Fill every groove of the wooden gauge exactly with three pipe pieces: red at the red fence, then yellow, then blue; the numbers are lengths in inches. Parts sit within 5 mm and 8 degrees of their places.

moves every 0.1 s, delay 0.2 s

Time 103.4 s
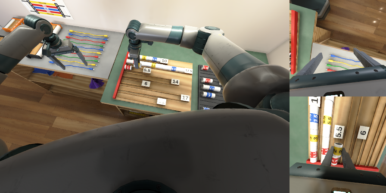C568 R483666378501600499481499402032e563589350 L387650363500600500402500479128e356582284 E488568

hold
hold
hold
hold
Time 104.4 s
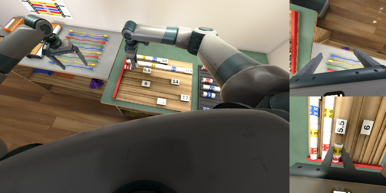C568 R481667379500600500481500402032e560590350 L387650363500600500402500479128e356582284 E488568

hold
R501507498
R500514498
R500521498e493508497
R500522499
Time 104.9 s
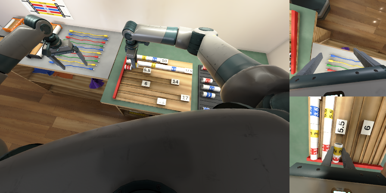C568 R481669379500600500481500402032e560591349 L387650363500600500402500479128e356582284 E488568

R500519500
R499515500
R498510500
R499506499500500500510
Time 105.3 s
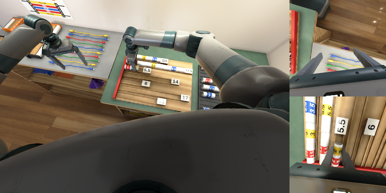C568 R480676379500600500481500402032e558593348 L387650363500600500402500479128e356582284 E488568

R500503499
hold
hold
hold
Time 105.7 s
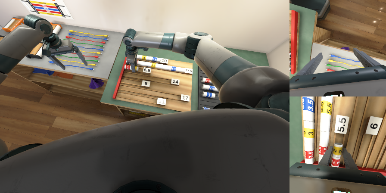C568 R480678379500600500481500402042e557594348 L387650363500600500402500479128e356582284 E488568

hold
R501487499
R504476498
R516466491
R532465482
R548473474500499500500
